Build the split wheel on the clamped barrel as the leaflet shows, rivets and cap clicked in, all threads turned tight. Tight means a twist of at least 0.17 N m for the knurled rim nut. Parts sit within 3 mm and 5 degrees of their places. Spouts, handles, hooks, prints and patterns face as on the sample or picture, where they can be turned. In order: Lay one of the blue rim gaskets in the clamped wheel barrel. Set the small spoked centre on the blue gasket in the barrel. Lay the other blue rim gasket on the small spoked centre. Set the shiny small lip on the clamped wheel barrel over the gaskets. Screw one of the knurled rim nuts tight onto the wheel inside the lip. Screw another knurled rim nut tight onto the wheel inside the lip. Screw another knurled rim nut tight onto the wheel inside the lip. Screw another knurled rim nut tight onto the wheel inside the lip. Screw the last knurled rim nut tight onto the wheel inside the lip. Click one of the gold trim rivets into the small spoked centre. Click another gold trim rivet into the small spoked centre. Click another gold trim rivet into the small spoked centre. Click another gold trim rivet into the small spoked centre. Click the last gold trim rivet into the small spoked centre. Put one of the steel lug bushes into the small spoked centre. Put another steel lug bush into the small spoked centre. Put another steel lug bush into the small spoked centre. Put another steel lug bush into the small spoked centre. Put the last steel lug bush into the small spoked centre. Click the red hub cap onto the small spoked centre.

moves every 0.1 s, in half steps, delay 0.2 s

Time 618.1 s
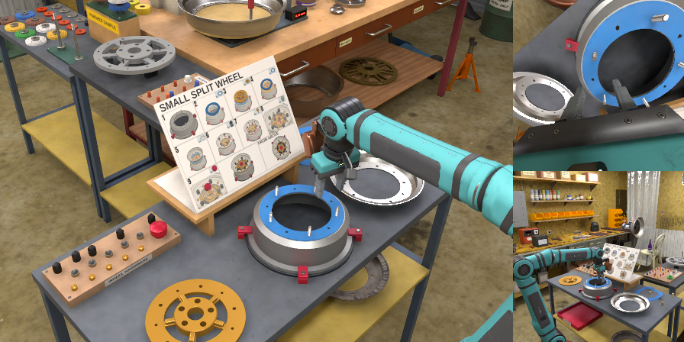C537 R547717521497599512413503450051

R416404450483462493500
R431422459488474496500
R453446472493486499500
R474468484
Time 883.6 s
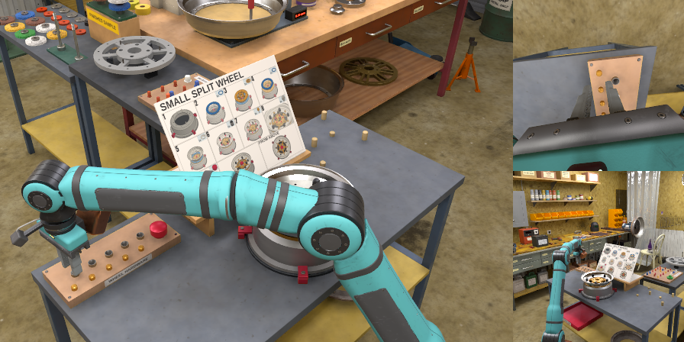C537 R401734464500600501421500562026

hold
hold
hold
hold
hold
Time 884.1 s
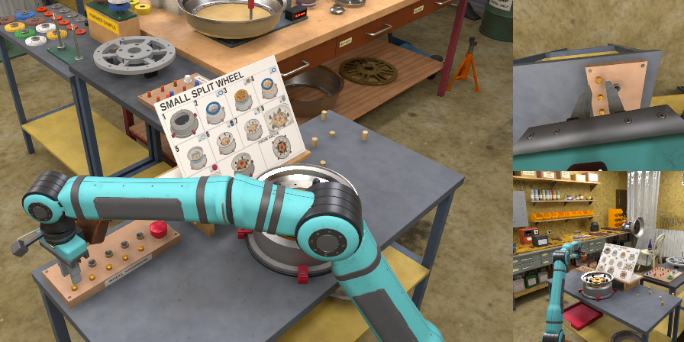C537 R401738464500600501421500562026

R503496500
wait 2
R504508499
R503518498
R503530498
R502534499497500500500
R502534499
R502532499
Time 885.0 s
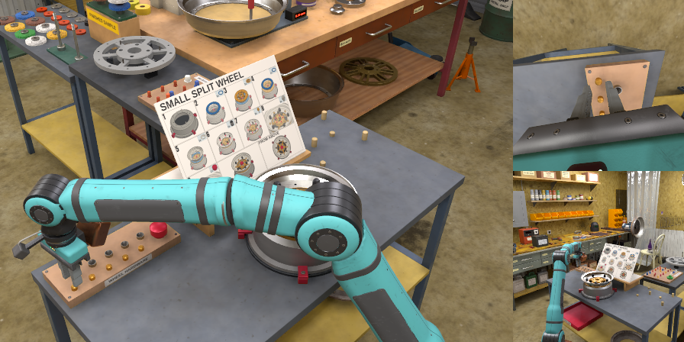C537 R401741464500600501421500562026

R502522499
hold
hold
hold
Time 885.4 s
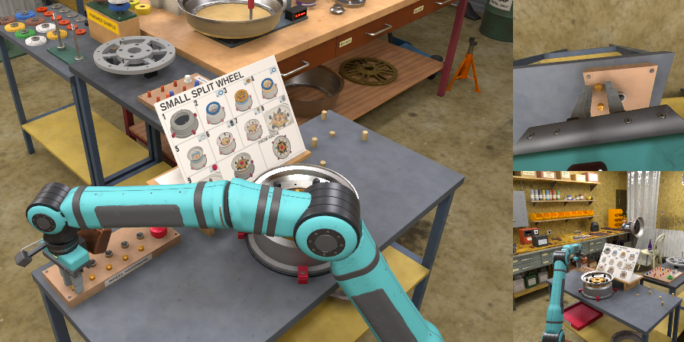C537 R401746464500600499421501562026

R502496499500500500483
hold
hold
hold
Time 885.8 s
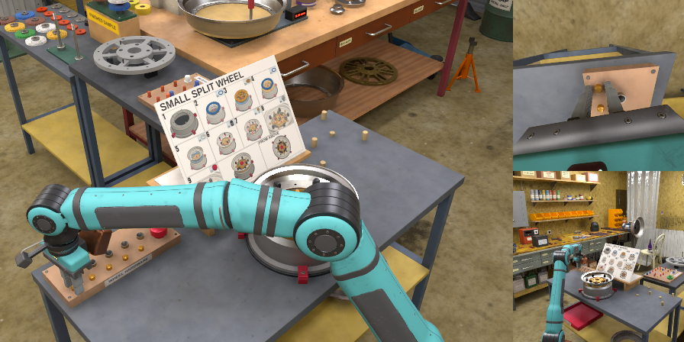C537 R401746464500600499421501562014

R504496499501500502495
R504496499501500502504
hold
R502498499500500500500
R502498499
